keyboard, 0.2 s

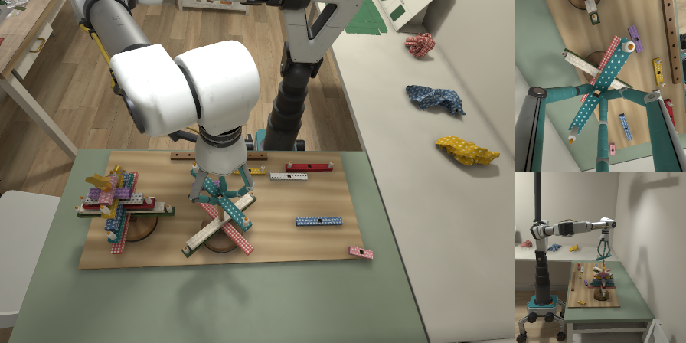R -28 494 234, -1 100 -2, 72 2 69, 12, tips 0 -19 198, 4 8 196, -4 8 196. Base. Camera 740, 8 85 51, 100 -9 0

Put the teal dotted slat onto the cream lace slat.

> f2 z22
